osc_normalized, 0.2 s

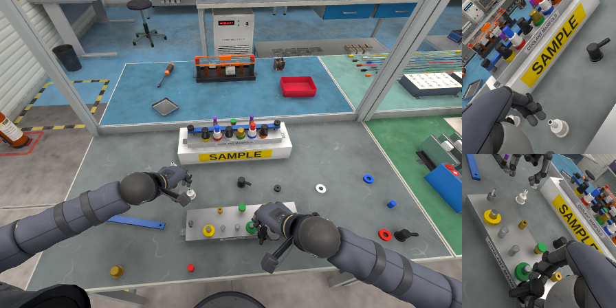R 346 -56 91, 0 0 -100, 75 66 0, 17, tips 16 30 124, 25 62 125, 9 62 126, -10 43 56, -22 42 51. L 439 213 84, 3 -1 -100, -98 19 -3, 43, tips 15 -18 124, 24 -76 125, 7 -75 125, -10 -40 66, -22 -39 60. Base. Camera 126 10 694, 62 8 -78, 14 -99 0

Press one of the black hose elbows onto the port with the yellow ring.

[-0.004, 0.281, 0.037, -0.006, 0.000, 0.199, 0.96, 0.000, 0.000, 0.000, 0.000, 0.000, 0.000, 0.000, 0.000, 0.000, 0.000, 0.000, 0.000, 0.000, 0.000, 0.000, 0.046, 0.296, 0.005, -0.001, 0.003, 0.018, 0.11, 0.000, 0.000, 0.000, 0.000, 0.000, 0.000, 0.000, 0.000, 0.000, 0.000, 0.000, 0.000, 0.000, 0.000, 0.000, 0.000, 0.000, 0.000]
